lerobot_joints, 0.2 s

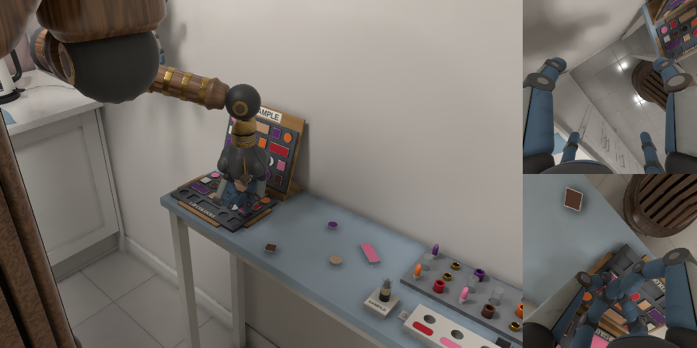R joints -65 80 117 129 115 76 35, 476 -217 41, 0 0 -100, 25 97 0, 7, tips 0 -9 179, 34 0 132, -1 18 178, 17 0 149. L joints 54 100 -87 110 -80 90 -34, 642 258 329, 0 0 -100, 0 -100 0, 195, tips 0 110 179, 110 0 179, 0 -110 179, -110 0 179. Torso joints 416. Base. Camera -353 -693 709, 76 39 -52, 46 -89 0
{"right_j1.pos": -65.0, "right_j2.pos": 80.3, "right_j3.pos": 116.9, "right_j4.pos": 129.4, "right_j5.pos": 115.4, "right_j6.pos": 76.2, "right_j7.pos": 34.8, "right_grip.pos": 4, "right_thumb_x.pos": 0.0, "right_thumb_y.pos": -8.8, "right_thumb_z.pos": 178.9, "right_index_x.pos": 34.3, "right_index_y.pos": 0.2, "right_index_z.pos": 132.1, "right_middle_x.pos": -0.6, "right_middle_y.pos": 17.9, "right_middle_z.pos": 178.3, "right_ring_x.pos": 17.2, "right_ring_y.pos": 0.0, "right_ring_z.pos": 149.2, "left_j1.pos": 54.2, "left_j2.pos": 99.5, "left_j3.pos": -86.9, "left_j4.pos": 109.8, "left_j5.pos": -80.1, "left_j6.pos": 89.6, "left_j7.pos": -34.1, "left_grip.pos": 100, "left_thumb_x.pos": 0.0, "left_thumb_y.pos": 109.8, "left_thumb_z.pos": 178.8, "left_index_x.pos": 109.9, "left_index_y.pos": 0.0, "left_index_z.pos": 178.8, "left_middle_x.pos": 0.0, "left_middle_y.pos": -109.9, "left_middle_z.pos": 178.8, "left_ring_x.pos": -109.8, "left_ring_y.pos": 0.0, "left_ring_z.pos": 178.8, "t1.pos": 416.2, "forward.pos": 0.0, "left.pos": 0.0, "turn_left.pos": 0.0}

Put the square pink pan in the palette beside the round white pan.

{"right_j1.pos": -64.9, "right_j2.pos": 80.0, "right_j3.pos": 117.3, "right_j4.pos": 129.1, "right_j5.pos": 115.9, "right_j6.pos": 76.1, "right_j7.pos": 34.7, "right_grip.pos": 0, "right_thumb_x.pos": 0.0, "right_thumb_y.pos": -3.2, "right_thumb_z.pos": 175.0, "right_index_x.pos": 34.7, "right_index_y.pos": 0.2, "right_index_z.pos": 132.2, "right_middle_x.pos": -0.9, "right_middle_y.pos": 9.9, "right_middle_z.pos": 174.1, "right_ring_x.pos": 17.1, "right_ring_y.pos": 0.0, "right_ring_z.pos": 149.3, "left_j1.pos": 54.2, "left_j2.pos": 99.5, "left_j3.pos": -86.9, "left_j4.pos": 109.8, "left_j5.pos": -80.1, "left_j6.pos": 89.6, "left_j7.pos": -34.1, "left_grip.pos": 100, "left_thumb_x.pos": 0.0, "left_thumb_y.pos": 109.8, "left_thumb_z.pos": 178.8, "left_index_x.pos": 109.9, "left_index_y.pos": 0.0, "left_index_z.pos": 178.8, "left_middle_x.pos": 0.0, "left_middle_y.pos": -109.9, "left_middle_z.pos": 178.8, "left_ring_x.pos": -109.8, "left_ring_y.pos": 0.0, "left_ring_z.pos": 178.8, "t1.pos": 416.2, "forward.pos": 0.0, "left.pos": 0.1, "turn_left.pos": 0.0}
